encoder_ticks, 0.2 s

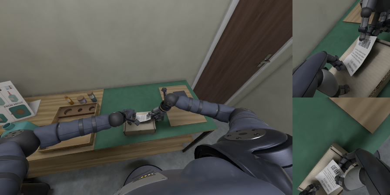R joints 24 56 -48 117 61 -69 152, 434 -176 128, 26 80 -54, -10 -53 -84, 13, tips 15 34 124, 24 67 125, 6 58 125, -10 40 66, -21 39 60. L joints 66 21 -103 102 28 -53 69, 461 -56 103, -2 -5 -100, -81 58 -1, 41, tips 12 -18 125, 24 -70 125, 6 -79 129, -9 -40 66, -21 -39 59. Torso joints 867. Base. Camera 122 -29 725, 60 -24 -76, -37 -93 0
2317,2687,1503,3375,2737,1268,3775,13,15,34,124,24,67,125,6,58,125,-10,40,66,-21,39,60,2797,2282,879,3205,2365,1443,2828,41,12,-18,125,24,-70,125,6,-79,129,-9,-40,66,-21,-39,59,867,0,0,2048

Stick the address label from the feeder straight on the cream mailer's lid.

2317,2688,1503,3378,2735,1267,3777,9,15,37,124,24,67,125,6,53,125,-10,40,65,-21,39,59,2827,2329,879,3256,2385,1453,2829,34,15,-23,125,24,-70,125,6,-74,127,-10,-40,66,-21,-39,59,867,0,0,2048
